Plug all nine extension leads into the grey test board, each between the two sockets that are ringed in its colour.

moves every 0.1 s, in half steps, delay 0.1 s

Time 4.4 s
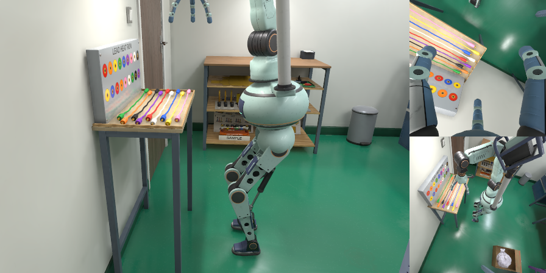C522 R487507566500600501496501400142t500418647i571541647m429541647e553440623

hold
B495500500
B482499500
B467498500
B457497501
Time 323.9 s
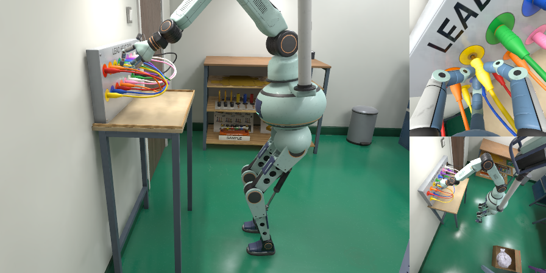C522 R413556595418558504556578527015t500487644i521507645m491504645e528463613

R484504502t502512494
R488504503t502512494i465485474
Rt502512494
Rt502512494
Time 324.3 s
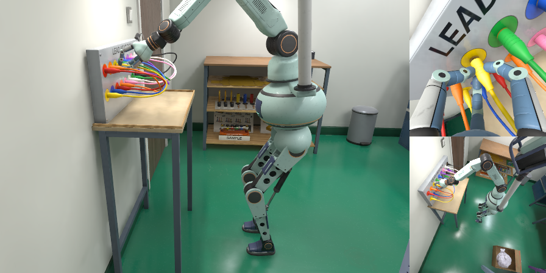C522 R411555595418558504556578528015t500487644i521507645m490505645e527464613

Rt502512494m528493481
R492504501t502511494
R486504502t502511495
R479506502t502511495
R476506503t502510495
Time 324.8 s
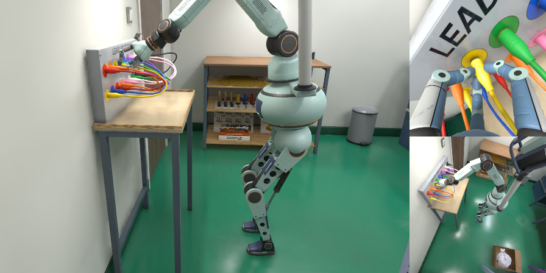C522 R411555595418558504556578527015t500488644i521508644m490505645e527465613

R474506504t500518488i469485481m528485477
R474508504
R476508503
hold
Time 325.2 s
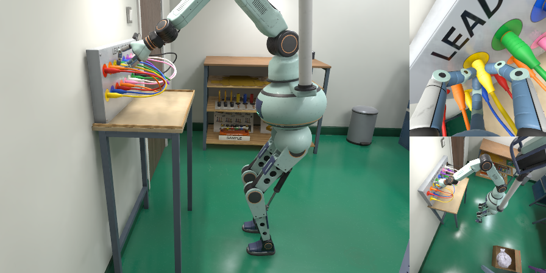C522 R409555595418557504556578528013t500490642i520511644m490504644e526466613

hold
R490506502t500512494i476486488m521490486
R498504501500500500500t500504498i491495497m508496496
R498502501t500499500i501500500m499501500
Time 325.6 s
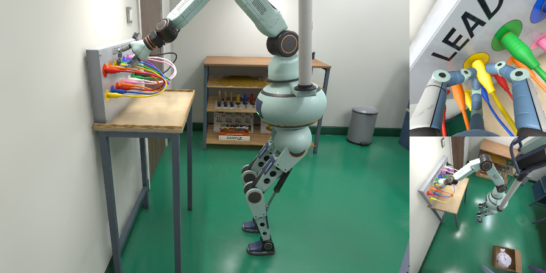C522 R409555595418558504556578528013t500489643i520511644m490502644e526466613

R498498501t500497499i502502500m498503500
R509476501t500495500i504503500m496503500
R523450499t500488502i507505501m488509501
R542438498t500488503m486511501
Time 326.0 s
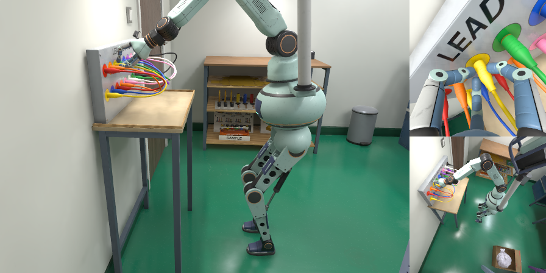C522 R410553595418557504556578528020t500487642i523513645m487505644e528464613

R554442500t500490503i502501502m490508502
R572452503499502498500t500494502i497498501m496504501
R591462506
R601472509
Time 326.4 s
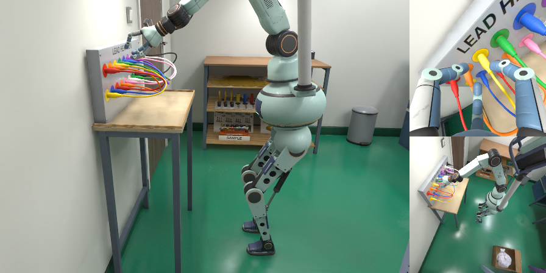C522 R424539595418558504556578527041t500473646i526515646m475514646e540454616

R605476509t500492500i505503500m494503500
R603480510t500488500i509505500m491505500
R604480512
R606482511
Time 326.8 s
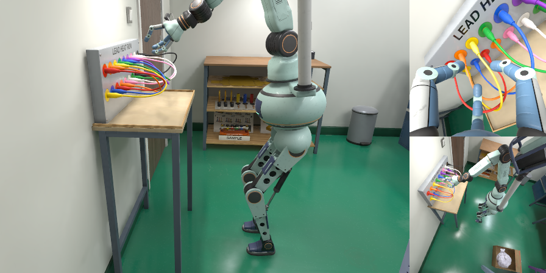C522 R447534597418557504556578527054t500464646i530517646m470517646e559444621

R602484512
R584486511502500499500
R559492508
R530496505
